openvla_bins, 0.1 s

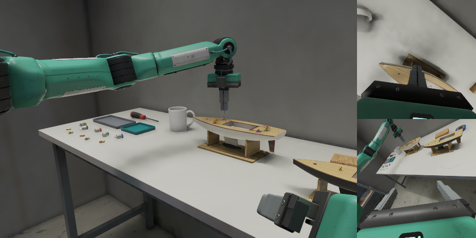R 141 109 268, 1 20 98, 91 41 -9, 110. L 167 -45 1034, 5 97 24, 91 6 -41, 1. Camera 1153, -4 -97 -25

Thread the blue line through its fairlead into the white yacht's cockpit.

128 128 128 128 128 128 255 128 115 121 131 129 125 12
